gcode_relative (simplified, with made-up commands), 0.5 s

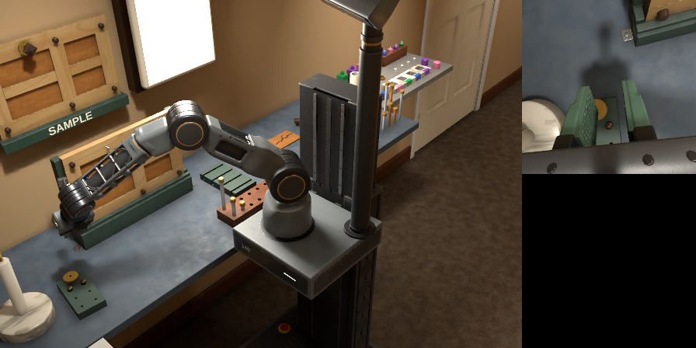R 520 -389 993, -2 -58 -81, -100 6 -2, 28. Base. Camera 960 883 1964, -56 -61 -56, -71 70 -5

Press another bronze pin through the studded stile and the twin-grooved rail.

G91 G1 X39.6 Y31.4 Z-38.3 A20.6 B-0.7 C-1.2 S28.5
